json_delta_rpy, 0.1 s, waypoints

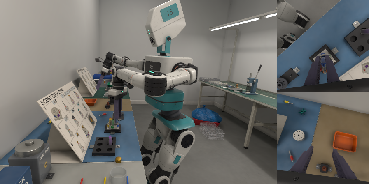R 439 -328 179, 37 -9 -92, -22 -97 0, 60. L 392 81 90, 0 0 -100, 75 66 0, 16. Base. Camera 641 918 449, -39 -89 -24, -92 39 5

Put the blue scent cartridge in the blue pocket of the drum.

{"right": {"position": {"x": 0.0, "y": 0.8, "z": 0.7}, "rotation": {"roll": 0.3, "pitch": 0.3, "yaw": -0.2}}, "left": {"position": {"x": 0.0, "y": 0.0, "z": -11.0}, "rotation": {"roll": 0.3, "pitch": 0.1, "yaw": 0.5}, "grip": 0.00}, "base": {"forward": 0.4, "left": 0.0, "turn_left": 0.0}}
